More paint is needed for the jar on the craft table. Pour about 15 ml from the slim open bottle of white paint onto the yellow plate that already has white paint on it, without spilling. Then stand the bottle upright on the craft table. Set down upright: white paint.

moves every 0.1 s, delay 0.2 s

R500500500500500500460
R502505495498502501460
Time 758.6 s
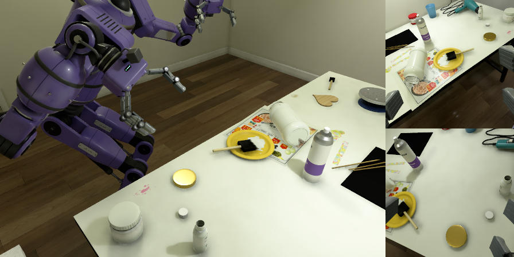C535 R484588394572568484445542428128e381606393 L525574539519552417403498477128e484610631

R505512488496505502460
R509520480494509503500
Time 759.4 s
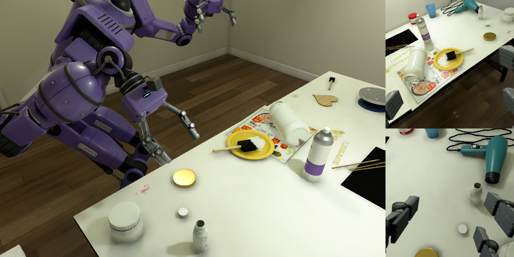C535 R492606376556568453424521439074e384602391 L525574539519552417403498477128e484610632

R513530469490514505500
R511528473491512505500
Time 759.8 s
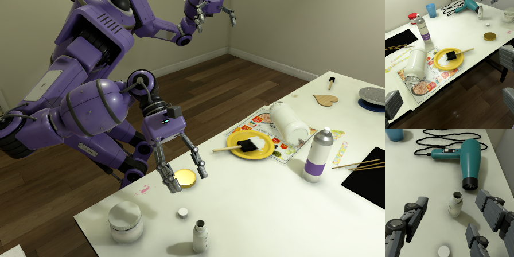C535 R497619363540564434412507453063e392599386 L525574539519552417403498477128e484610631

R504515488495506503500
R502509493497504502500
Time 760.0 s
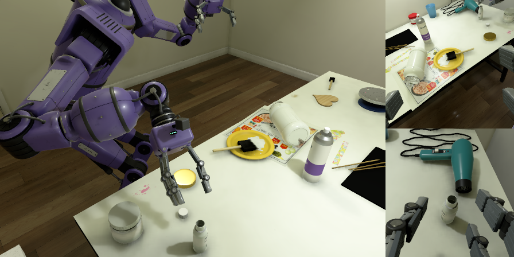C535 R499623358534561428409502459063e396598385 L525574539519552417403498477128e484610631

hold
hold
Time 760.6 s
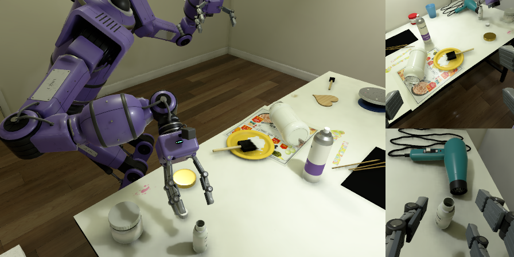C535 R500628356530559426408500462063e399598384 L525574539519552417403498477128e484610631

R506534485
R506530487
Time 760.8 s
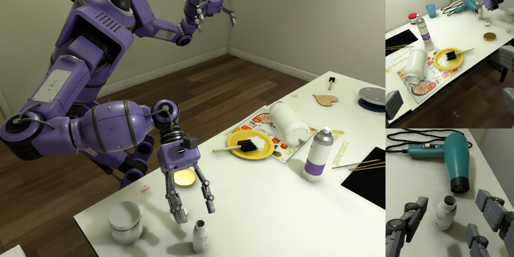C535 R501635353530560426407499462063e399601385 L525574539519552417403498477128e484610631

R505524489
R503517492
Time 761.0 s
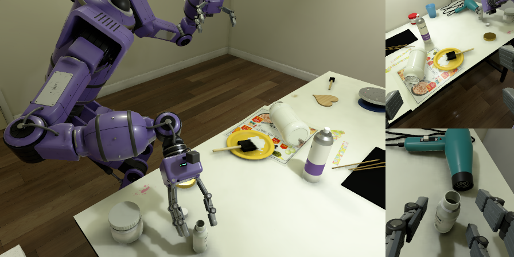C535 R502641349530559425407499462063e400603385 L525574539519552417403498477128e484610631

R502511495
R501505498
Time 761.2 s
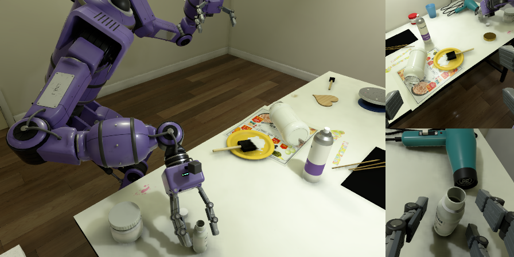C535 R503646347530559425408499462063e401604386 L525574539519552417403498477128e484610631

hold
hold
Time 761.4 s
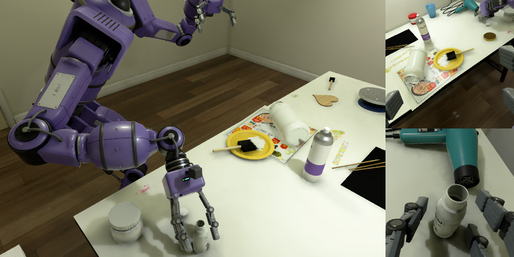C535 R503647347530559426408500462063e401605386 L525574539519552417403498477128e484610631

hold
R500500500500500500467
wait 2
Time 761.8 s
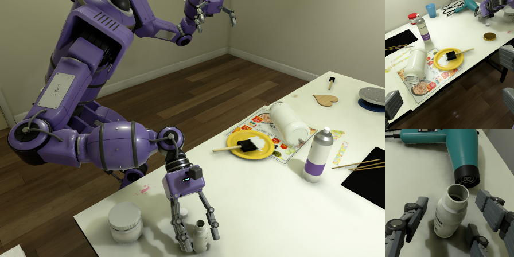C535 R503647347531559426408500462063e401605386 L525574539519552417403498477128e484610631

hold
hold
hold
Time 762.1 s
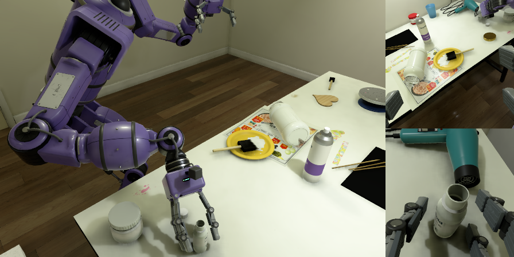C535 R503647347531559426408500462059e401605386 L525574539519552417403498477128e484610631

hold
hold
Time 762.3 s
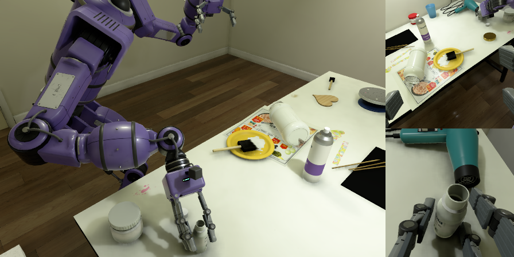C535 R503647347531559426408500462032e401605386 L525574539519552417403498477128e484610631

hold
hold
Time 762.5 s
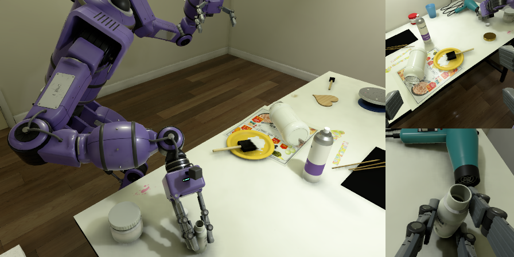C535 R503647347530559426408500462032e401605386 L525574539519552417403498477128e484610631

R503492506
R507483513500499500500
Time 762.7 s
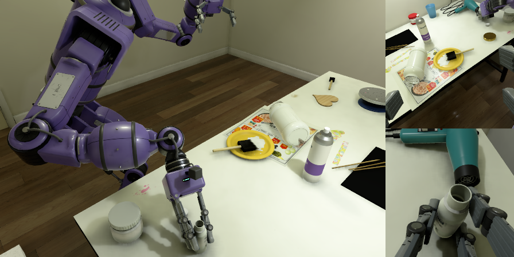C535 R503647347530559426408500462032e401605386 L525574539519552417403498477128e484610631

R513477522500497500500
R517478530500494500500
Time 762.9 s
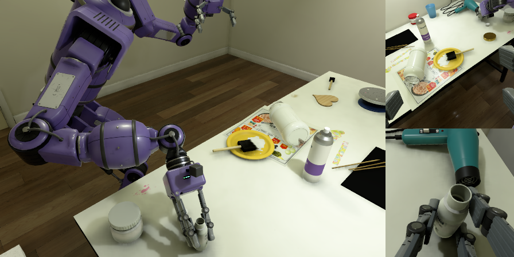C535 R505643350531559426408500461032e402603385 L525574539519552417403498477128e484610631

R522484539500490500500e514496496
R526491544500487500500e515499497
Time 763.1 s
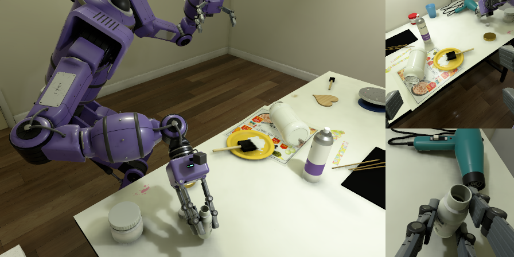C535 R508638356534559427410500457032e405601384 L525574539519552417403498477128e484610631

R528495547500485500500e516498497
R528497548501484500500e517495496
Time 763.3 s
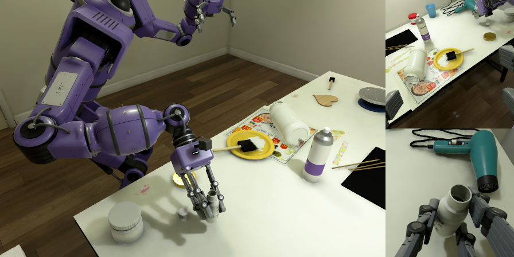C535 R514636366541559431414500449032e408601383 L525574539519552417403498477128e484610631

R528497547501483500500e519496497
R527498547500483501500e522497498
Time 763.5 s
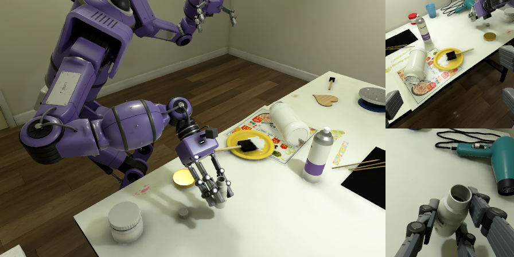C535 R520635376549559436421500439032e412600383 L525574539519552417403498477128e484610631

R527498547499484503500e527495497
R526500546498484505500e533493498
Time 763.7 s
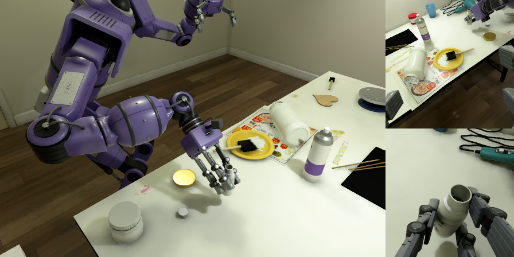C535 R526635387556560443429499430032e417600382 L525574539519552417403498477128e484610631

R523502542496486509500e537491498
R518504536494488512500e541494502
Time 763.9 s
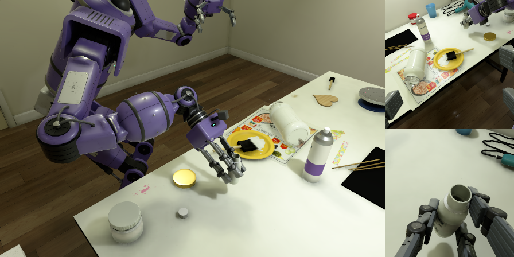C535 R532635397560561448438495422032e425598382 L525574539519552417403498477128e484610631

R516504532493489513500e540499505
R516505530492489513500e539505508
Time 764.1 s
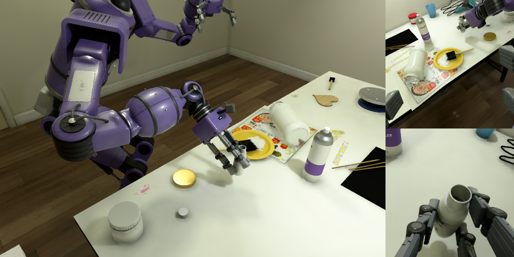C535 R536636405559564450446486417032e434597382 L525574539519552417403498477128e484610632

R516504529491489513500e539510512
R516504529491490512500
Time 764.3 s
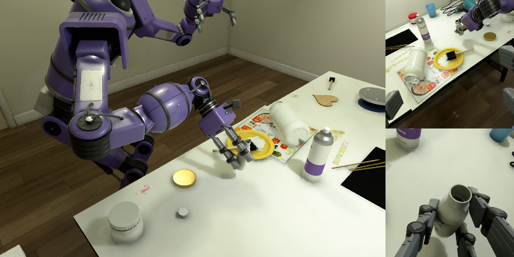C535 R539637412557566451455475414032e443598384 L525574539519552417403498477128e484610631

R516503529490490512500
R517503530490490512500
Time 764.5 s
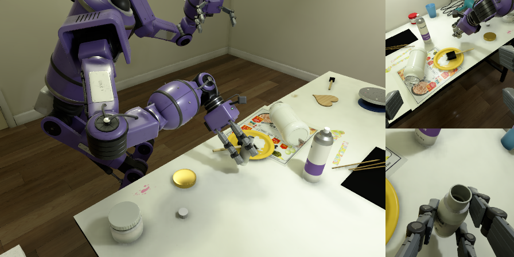C535 R542638418554568450464465413032e452601387 L525574539519552417403498477128e484610631

R518502530489490511500
R518502529489490510500
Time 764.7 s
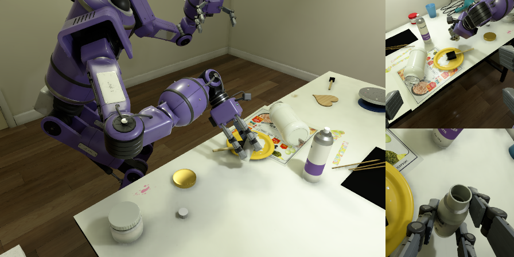C535 R546638424551569449474455414032e461603392 L525574539519552417403498477128e484610631

R517502527489490510500
R516502525488491510500
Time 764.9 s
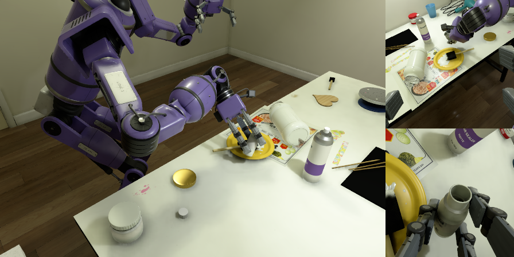C535 R550639431550568446485446417032e469605397 L525574539519552417403498477128e484610631

R512503518486493510500
R507504510486496510500e527492518
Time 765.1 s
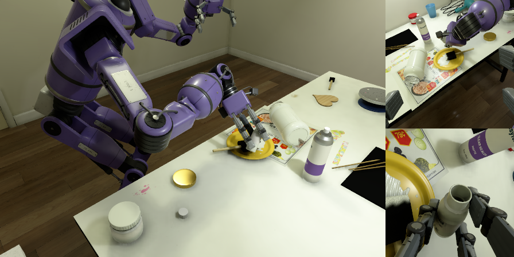C535 R554639436549567443495438422032e476606402 L525574539519552417403498477128e484610632

R502504504486498510500e527479513
R500504501486499510500e530462511
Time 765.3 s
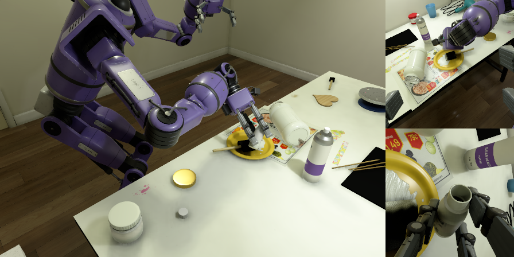C535 R555640439545564438503429430032e482605406 L525574539519552417403498477128e484610631

R499505499486500510500e532452514
R498505497485500511500e531453519
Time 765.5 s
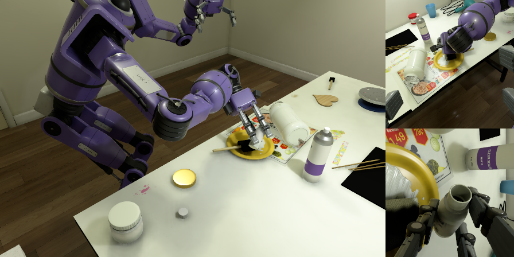C535 R556641439541559431509422438032e489597409 L525574539519552417403498477128e484610632

R498505498487500510500e527464522
R499504499490500508500e521476521
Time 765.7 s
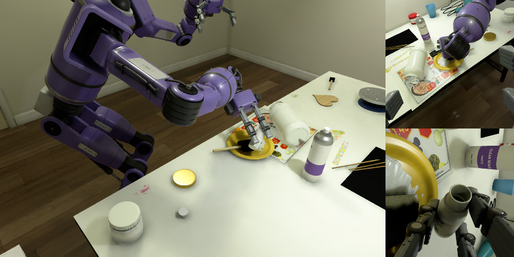C535 R555642439537554424515416448032e496587413 L525574539519552417403498477128e484610631

R499502499494500505500e512487513
hold
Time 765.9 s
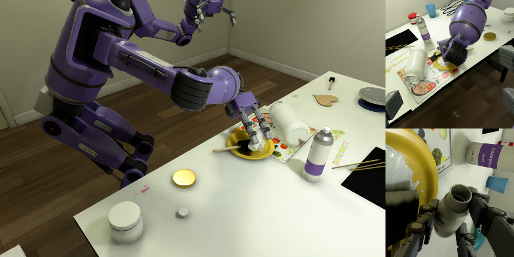C535 R555643438534549420520413455032e500581417 L525574539519552417403498477128e484610631

hold
R500500500
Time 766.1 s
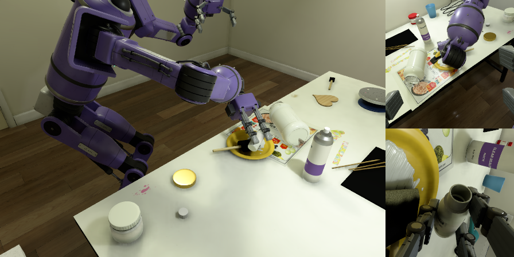C535 R555643438533548419521412457032e502580418 L525574539519552417403498477128e484610631

hold
hold
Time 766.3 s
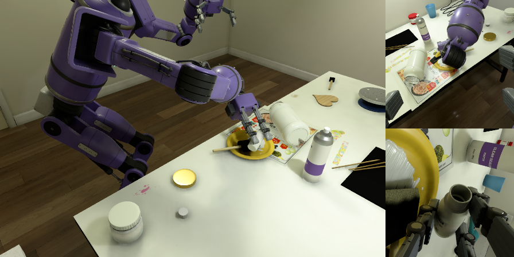C535 R555643438533548419521413457032e501580418 L525574539519552417403498477128e484610632

hold
hold
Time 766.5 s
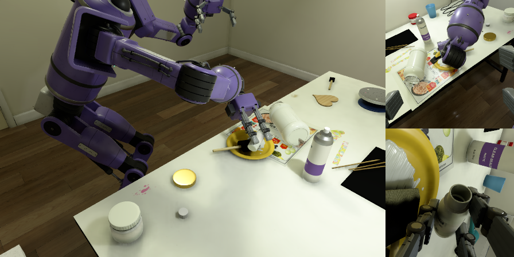C535 R555643438533548419522413456032e501580418 L525574539519552417403498477128e484610631

R499500500493500505500e511487514
R498500499487500509500e520478528
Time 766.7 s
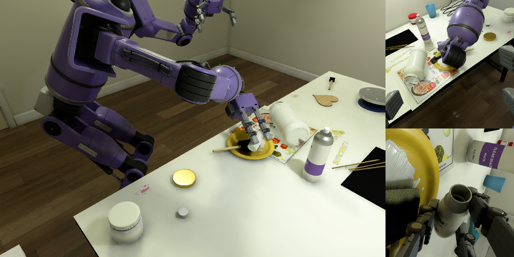C535 R555643438533548418522412457032e501580418 L525574539519552417403498477128e484610631

R500498500485500510500e521479533
R500498501486501509500e518484532
